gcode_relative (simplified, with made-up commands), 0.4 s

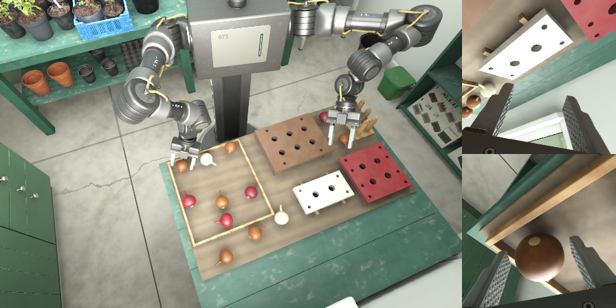R 425 -289 39, 27 -30 -91, 28 93 -23, 69. L 515 308 196, 69 -15 -71, 55 75 37, 58. Base. Camera 963 -170 1068, -47 8 -88, 16 99 0

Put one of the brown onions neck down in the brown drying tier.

T1 G91 G1 X0.0 Y0.0 Z0.4 A0.0 B0.0 C0.0 S45.0
